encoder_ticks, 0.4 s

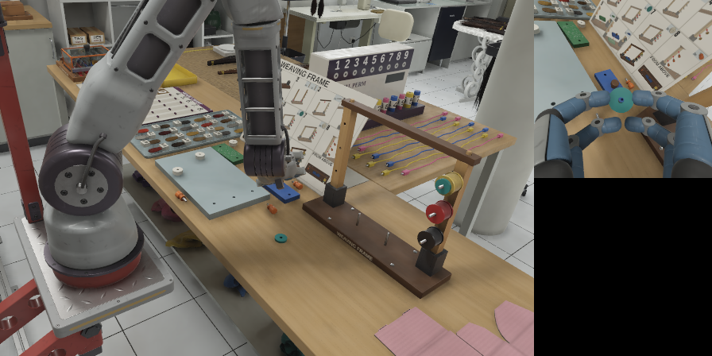R joints 19 27 145 -65 -52 74, 730 28 121, 63 53 -57, 77 -53 36, 23, tips 19 -21 131, 18 18 131, -18 9 128, -18 -10 128. Torso joints 440. Base. Camera 119 -678 648, 54 67 -51, 81 -59 8
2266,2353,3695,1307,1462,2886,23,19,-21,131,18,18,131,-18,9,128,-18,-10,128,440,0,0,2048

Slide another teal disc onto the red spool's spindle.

2432,2452,3656,1346,1255,2941,8,19,-17,129,18,12,128,-18,9,129,-18,-10,128,440,0,0,2048
